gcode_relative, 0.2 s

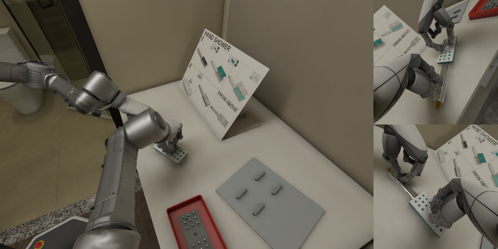R 665 -83 47, 0 0 -100, 79 61 0, 20, tips 15 32 134, 25 68 135, 7 68 134, -11 44 67. L 621 48 33, 1 -1 -100, -83 55 -1, 0, tips 18 -46 133, 25 -57 134, 6 -58 134, -11 -44 69. Base. Camera 521 -482 565, 34 62 -71, 85 -52 -5

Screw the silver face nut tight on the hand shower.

T1 G91 G1 X0.0 Y0.0 Z0.0 A-0.4 B0.0 C-11.1 S4.9
T1 M100 (thumb) 0.2 3.1 -0.4
T1 M100 (middle) 0.1 -2.6 -0.6
T2 M100 (thumb) 0.9 -6.6 -2.1
T2 M100 (index) -0.2 2.7 -0.6
T2 M100 (middle) 0.0 2.5 -1.1
T2 M100 (ring) 0.0 0.0 -2.1
